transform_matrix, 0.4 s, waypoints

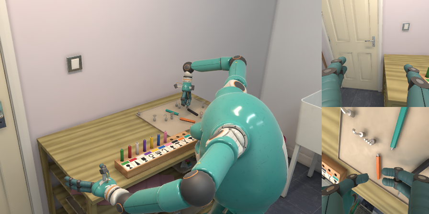R 271 -548 91, 0 38 -93, -20 -91 -37, 26, tips 0 -22 130, 12 21 130, -12 21 131. L 536 332 204, 83 -55 -5, -55 -83 -6, 126, tips 0 75 145, 12 -74 147, -12 -74 147. Base. Camera 102 1246 977, 16 -88 -45, -98 -19 3
right matrix: 0.979 -0.202 0.001 0.271 -0.188 -0.907 0.376 -0.548 -0.075 -0.369 -0.927 0.091; gripper: 0.026; thumb: 0.000 -0.022 0.130; index: 0.012 0.021 0.130; middle: -0.012 0.021 0.131
left matrix: 0.005 -0.552 0.834 0.536 -0.079 -0.831 -0.550 0.332 0.997 -0.064 -0.048 0.204; gripper: 0.126; thumb: 0.000 0.075 0.145; index: 0.012 -0.074 0.147; middle: -0.012 -0.074 0.147
base: 0.000 0.000 0.000

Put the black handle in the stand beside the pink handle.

right matrix: 0.785 -0.620 0.010 0.256 -0.619 -0.782 0.079 -0.637 -0.041 -0.068 -0.997 0.067
left matrix: 0.005 -0.552 0.834 0.536 -0.080 -0.832 -0.550 0.332 0.997 -0.064 -0.048 0.205
